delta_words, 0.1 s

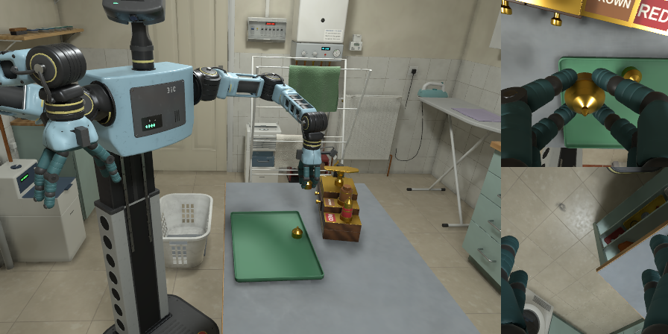R -313 314 594, 0 100 0, 61 0 80, 112, tips 19 -66 131, 19 66 131, -19 66 131, -19 -66 131. L 220 547 1103, 0 100 0, 10 0 -100, 12, tips 19 14 130, 19 -14 130, -19 -15 130, -19 15 131. Base. Camera 707, 1 41 91, 100 -4 0

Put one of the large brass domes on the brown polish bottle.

R right 0 L right 56 up 33 near 10 cw 1 close 11t499493498i500511495m500512495r500487495
